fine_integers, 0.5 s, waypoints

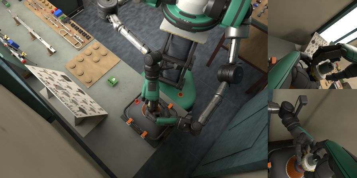R 554 11 266, 0 -2 -100, 92 39 -1, 54, tips 15 12 124, 24 81 125, 6 81 125, -10 40 66, -21 39 59. L 560 17 236, -61 -79 -9, -79 59 18, 45, tips 16 -18 124, 25 -77 125, 7 -78 125, -10 -43 56, -22 -42 50. Base. Camera 932 95 1152, -40 -19 -90, -42 91 0
55396,1106,26595,17296,26166,-239,5378,1522,1245,12427,2424,8103,12544,636,8143,12536,-987,4033,6583,-2119,3938,5896,55960,1727,23585,8810,-14385,5488,4451,1577,-1784,12413,2452,-7717,12498,702,-7753,12527,-1008,-4330,5552,-2207,-4211,5048,0,0,0

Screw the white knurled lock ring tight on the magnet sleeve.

55656,1164,26739,3177,31249,-103,5409,1518,1268,12426,2422,8101,12545,632,8071,12535,-991,4039,6574,-2076,3945,5921,55943,1785,23558,8829,-14371,5457,2957,1804,-3583,12041,2328,-6870,12444,638,-6590,12234,-1040,-4271,5570,-2135,-4124,5092,11,13,3
